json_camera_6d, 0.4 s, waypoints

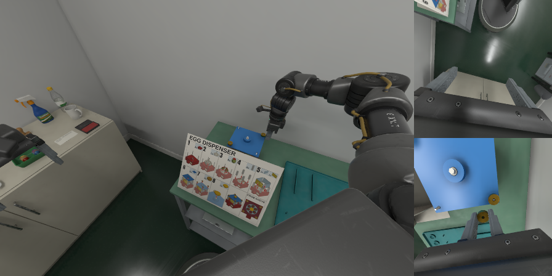R 319 -11 786, 0 69 73, 41 -66 63, 24. L -403 96 344, 0 69 73, -39 67 -63, 110. Base. Camera 754, 0 -69 -73
{"right": {"position": [0.319, -0.011, 0.786], "rotation": [-0.914, -0.297, 0.276, 0.406, -0.663, 0.629], "gripper": 0.024}, "left": {"position": [-0.403, 0.096, 0.344], "rotation": [0.922, 0.282, -0.265, -0.387, 0.669, -0.634], "gripper": 0.110}, "base": [0.000, 0.000, 0.000]}

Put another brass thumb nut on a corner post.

{"right": {"position": [0.202, -0.100, 0.822], "rotation": [-0.996, 0.065, -0.065, -0.092, -0.728, 0.680], "gripper": 0.017}, "left": {"position": [-0.403, 0.096, 0.344], "rotation": [0.922, 0.281, -0.266, -0.387, 0.669, -0.634], "gripper": 0.110}, "base": [0.000, 0.000, 0.000]}
